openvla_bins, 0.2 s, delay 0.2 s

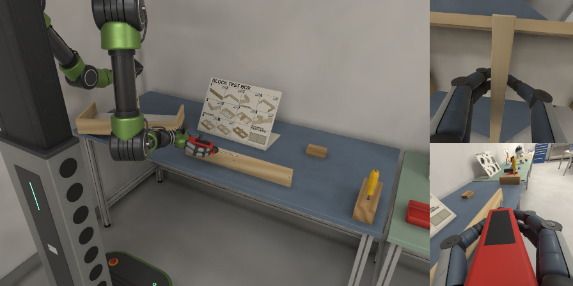R -30 18 1430, 95 32 3, -15 54 -83, 35, tips 0 -26 144, 12 26 146, -12 26 146. L -458 -187 1844, 9 86 50, -99 3 13, 8, tips 0 13 144, 12 -13 146, -12 -12 146. Base. Camera 905, -1 -86 -50

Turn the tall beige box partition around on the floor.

128 128 128 128 128 128 40 128 128 128 128 128 128 128 128 128 132 128 128 128 101 113 0 128 128 128 128 128 128 128 128 128 128 128 128
